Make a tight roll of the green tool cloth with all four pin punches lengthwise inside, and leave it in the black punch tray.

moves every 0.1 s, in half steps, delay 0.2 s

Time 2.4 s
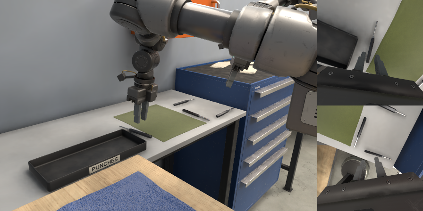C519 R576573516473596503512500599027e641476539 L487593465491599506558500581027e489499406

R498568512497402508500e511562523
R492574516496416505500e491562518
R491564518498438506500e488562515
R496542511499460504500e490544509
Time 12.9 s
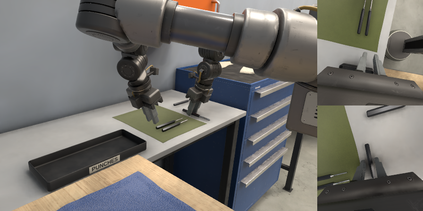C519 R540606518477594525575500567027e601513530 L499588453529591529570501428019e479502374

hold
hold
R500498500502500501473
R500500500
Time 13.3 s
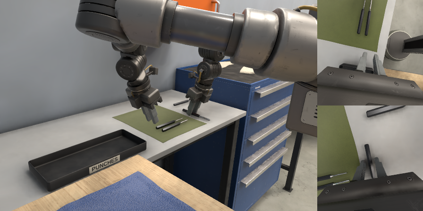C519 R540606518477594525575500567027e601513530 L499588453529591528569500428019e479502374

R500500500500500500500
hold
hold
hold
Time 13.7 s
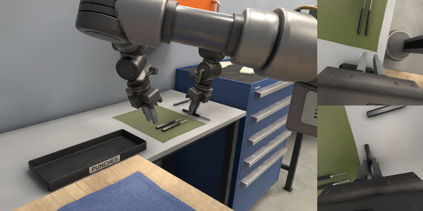C519 R540606518477594526575500567014e601513530 L499588453529591528569500428019e479502374

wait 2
R501478498
R497458497500494500500
R485458488500478500500 L501500498
R473472475500462500500
R462488465500448500500e494486494
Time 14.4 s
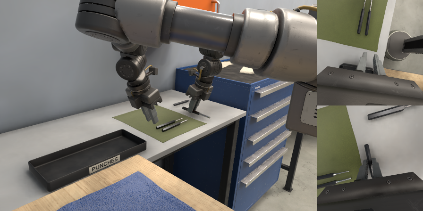C519 R540602518477594525574500568013e602510530 L499588453529591528569500428019e479502374

R454494462500438500500
R452496462500434500500
R451496459499434502500
R452498457499434502500
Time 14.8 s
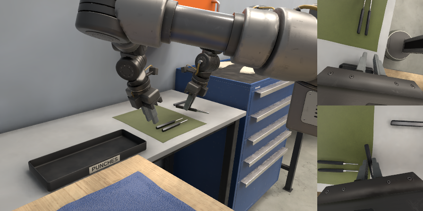C519 R533598512470594516546499589013e601507529 L499588453529591528569500428019e479502374

R453498460500434500500
R453498460500432500500
R453496460500434500500
R453496460499434502500
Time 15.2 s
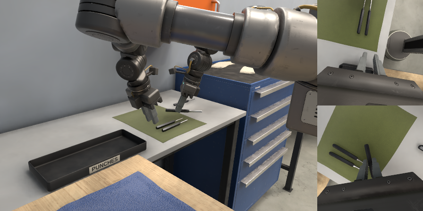C519 R522598503466594500500500600013e597507526 L499588453529591528569500428019e479502374

R453498460499436502500
R458502464500438500500
R461508467500446500500
R474524478500466500500
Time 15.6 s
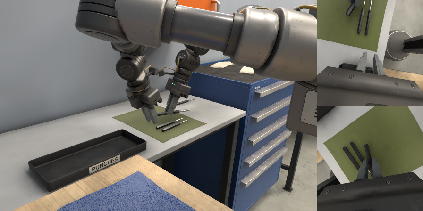C519 R513597495470594484454500589013e590508519 L499588453529591528569500428019e479502374

R489538490500484500500
R499534497500494500500
R501522503
hold
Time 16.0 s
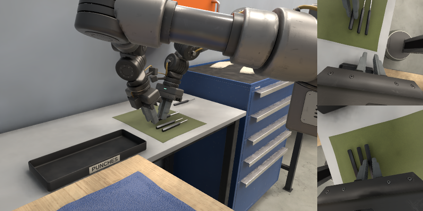C519 R507602490476594476431500573013e583512510 L499588453529591528569500428019e479502374

R501502498
hold
hold
hold
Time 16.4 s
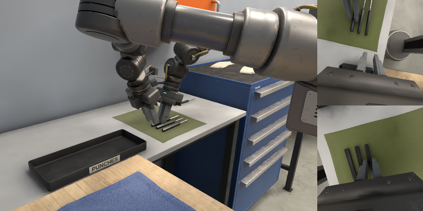C519 R507605490476594476431500572013e582514509 L499588453529591528569500428019e479502374

R502500501500500500510
R500500500500500500506
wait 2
R502492501
R502476501
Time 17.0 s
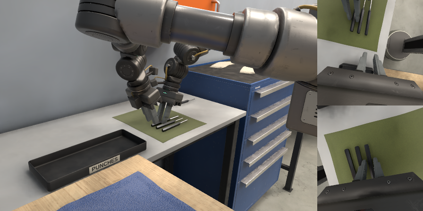C519 R507605490476594476431500572019e582514509 L499588453529591528569500428019e479502374

R509462503499500502500
R524458509
R547466523497500503500
R569484538e562472569
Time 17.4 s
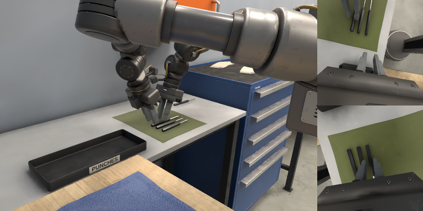C519 R507601490475594476431500572019e584511511 L499588453529591528569500428019e479502374

R574496554494500506500e576486578
R564502572490502509500e579498575
R546502585487502512500e579512569
R535500593487502512500
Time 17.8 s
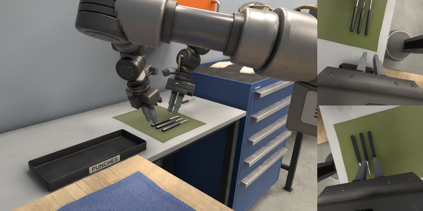C519 R519597497472593474431499573019e596505524 L499588453529591528569500428019e479502374

R531502598485502514500
R529500597486502514500
R530502600486502514500
R526500601488500515500
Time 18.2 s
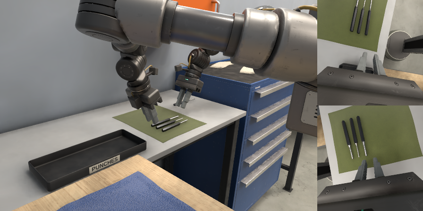C519 R528597516464587467432500574019e611509536 L499588453529591528569500428019e479502374

R517502602490500511500
R504502601494502506500
R497502590496502505500
R495500568
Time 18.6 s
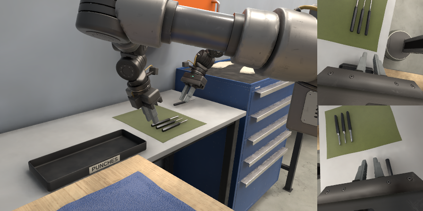C519 R533597537455580460433500574019e620514542 L499588453529591528569500428019e479502374

R498502542499500502500
R499500521
hold
R499500502
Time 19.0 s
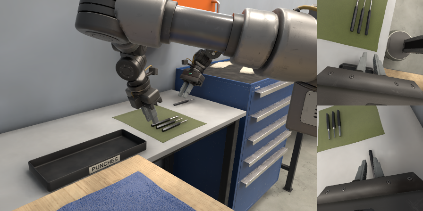C519 R532597552453578458433500574019e616519540 L499588453529591528569500428019e479502374

hold
hold
hold
R498514499500492500507
R497526501498484499500
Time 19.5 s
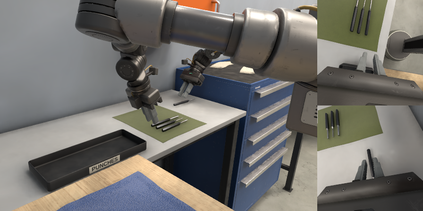C519 R532598553453578458433500574019e615520539 L499588453529591528569500428019e479502374

R496530501498486499500
R498526499500494500500
R501520498
R502514501
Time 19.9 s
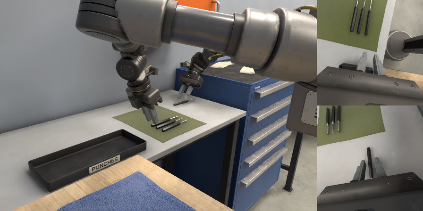C519 R532602553457577454428501569026e609525535 L499588453529591528569500428019e479502374

R502506501
hold
hold
hold
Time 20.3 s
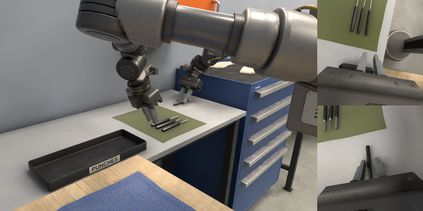C519 R532605553457578454427500569026e609528535 L499588453529591528569500428019e479502374

hold
R500500500500500500474
hold
hold
hold
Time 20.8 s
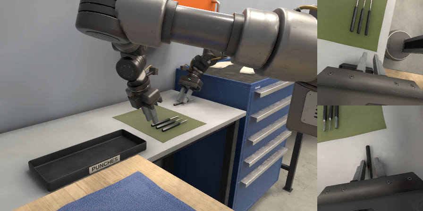C519 R532605553457578454427500569026e609528535 L499588453529591528569500428019e479502374

hold
hold
hold
hold
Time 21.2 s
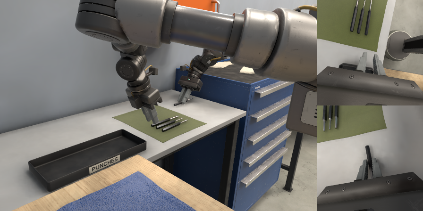C519 R532605553457578454427500569013e609528535 L499588453529591528569500428019e479502374

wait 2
R499478497
R496458492
R486456469
R472472441500502500500
R459486419
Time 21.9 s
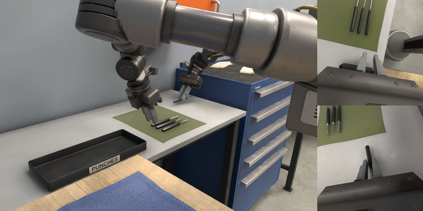C519 R531600552457578454428500569013e610524536 L499588453529591528569500428019e479502374

R452492408500502500500
R450496401500502500500
R451496400500502500500
R452496402500502500500
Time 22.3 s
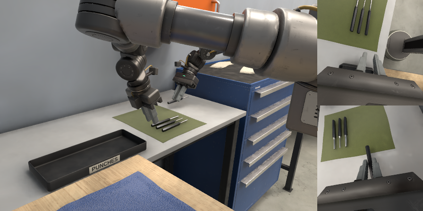C519 R522597535456578455428500570013e610518536 L499588453529591528569500428019e479502374

R450496401500502500500
R452498402500504500500
R450498401
R456502410
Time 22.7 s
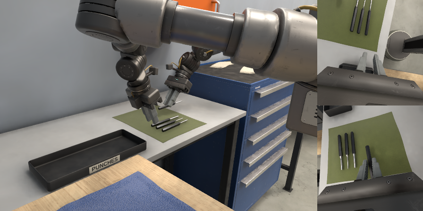C519 R512597514456578456430500571013e604517532 L499588453529591528569500428019e479502374

R459508417499502502500
R475524446
R487536476
R498534495
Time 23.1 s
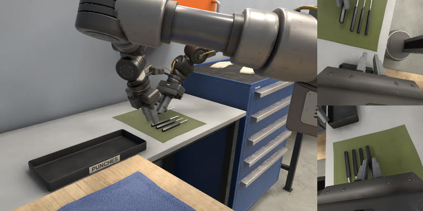C519 R503598496455578456431500572013e596519525 L499588453529591528569500428019e479502374

R500522500
R500508500500500500500
hold
hold
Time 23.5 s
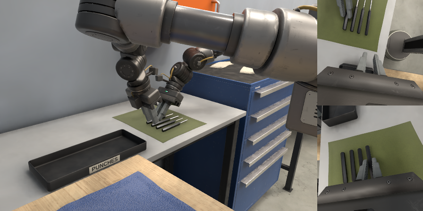C519 R502604495454578456431500572013e593524523 L499588453529591528569500428019e479502374

hold
hold
R502500501500500500510 L527510514500500500505
R502500501500500500506 L552520527
L567526532
